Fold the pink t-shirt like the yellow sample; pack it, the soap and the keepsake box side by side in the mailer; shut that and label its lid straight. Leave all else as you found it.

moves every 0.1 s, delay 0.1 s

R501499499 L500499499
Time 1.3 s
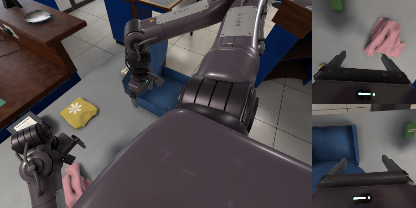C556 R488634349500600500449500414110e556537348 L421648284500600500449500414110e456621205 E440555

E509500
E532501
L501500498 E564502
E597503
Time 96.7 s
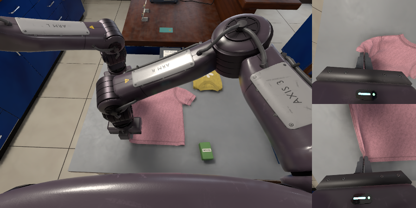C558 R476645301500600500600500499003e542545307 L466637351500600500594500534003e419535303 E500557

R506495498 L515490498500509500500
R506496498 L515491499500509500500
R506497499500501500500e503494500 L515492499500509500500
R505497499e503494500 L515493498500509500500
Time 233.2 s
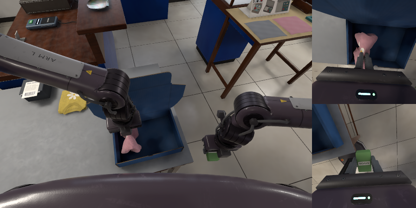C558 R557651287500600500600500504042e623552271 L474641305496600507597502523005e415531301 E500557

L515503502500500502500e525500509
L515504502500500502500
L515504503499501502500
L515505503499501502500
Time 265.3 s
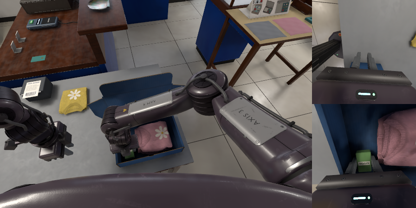C558 R470677294500600500597500524042e535573302 L422640286500600500477500597020e371551238 E500557

L501499499
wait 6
R502500499500500500510
hold
hold
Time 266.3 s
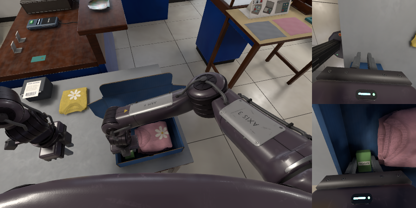C558 R470678294500600500597500523042e536575301 L422640286500600500477500597020e371551238 E500557

hold
hold
hold
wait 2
R500493499
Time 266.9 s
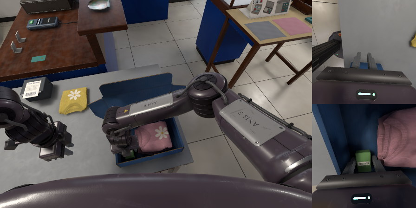C558 R471678294500600500597500523052e536575301 L422640286500600500477500597020e371551238 E500557

R501485499
R501478499
R501472499
R501470500
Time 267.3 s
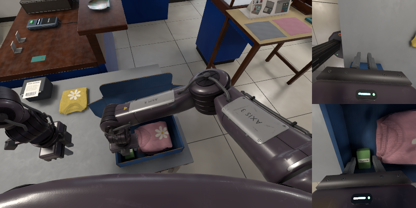C558 R470672294500600500597500524052e537572303 L422640286500600500477500597020e371551238 E500557

R502470499
R504470499e504480506
R506471499e502474506
R506476499e501479504
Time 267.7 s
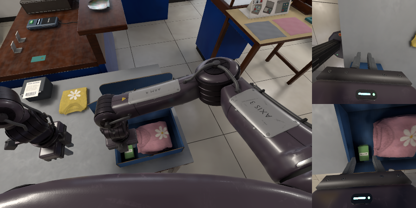C558 R471659294500600500597500523052e539564305 L422640286500600500477500597020e371551238 E500557

R505483499e502482503
R503491498e498489501
hold
hold
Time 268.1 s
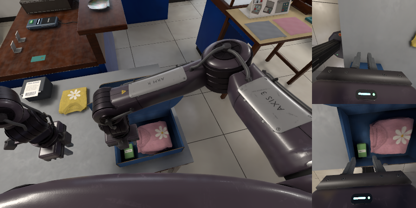C558 R473651294500600500597500523052e540556307 L422640286500600500477500597020e371551238 E500557

hold
R507495501501498501500
R513488503501495501504
R519481505501492502500e518476505 Le500500502
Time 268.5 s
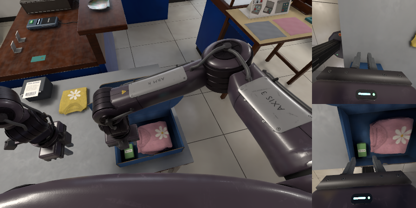C558 R473651294500600500597500524052e542556307 L422640286500600500477500597020e371551238 E500557

R524476506502489502507e524467505
R530471508503486502500
R534468509502485503510
R535467510502484503500
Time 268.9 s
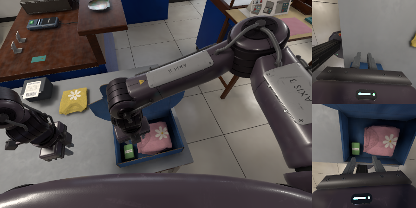C558 R482643297497600503593502537052e553545309 L422641286500600500477500597020e371551238 E500557

R535467512503484503512
R535468513503484503500
R536469513502484503507
R536469513502484502500
